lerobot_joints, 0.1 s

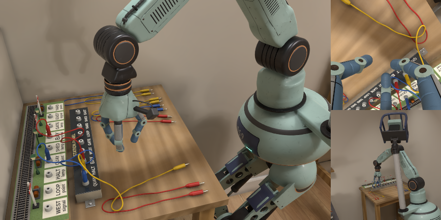R joints -16 22 93 -4 53 3, 488 137 117, 3 1 -100, 97 26 3, 30, tips 0 -34 147, 15 9 147, -15 9 147. Torso joints 193. Base. Camera 557 744 612, -24 -80 -55, -96 29 0
{"j1.pos": -15.6, "j2.pos": 21.7, "j3.pos": 93.1, "j4.pos": -3.7, "j5.pos": 53.2, "j6.pos": 2.6, "grip.pos": 21, "thumb_x.pos": 0.0, "thumb_y.pos": -33.8, "thumb_z.pos": 146.6, "index_x.pos": 15.0, "index_y.pos": 8.7, "index_z.pos": 146.7, "middle_x.pos": -14.8, "middle_y.pos": 9.0, "middle_z.pos": 146.6, "t1.pos": 193.4, "forward.pos": 0.0, "left.pos": 0.0, "turn_left.pos": 0.0}

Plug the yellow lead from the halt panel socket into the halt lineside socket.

{"j1.pos": -17.3, "j2.pos": 18.6, "j3.pos": 101.5, "j4.pos": -3.9, "j5.pos": 49.6, "j6.pos": 5.3, "grip.pos": 21, "thumb_x.pos": 0.0, "thumb_y.pos": -33.9, "thumb_z.pos": 146.6, "index_x.pos": 15.1, "index_y.pos": 8.9, "index_z.pos": 146.7, "middle_x.pos": -14.9, "middle_y.pos": 9.1, "middle_z.pos": 146.6, "t1.pos": 193.4, "forward.pos": -0.1, "left.pos": 0.0, "turn_left.pos": 0.0}
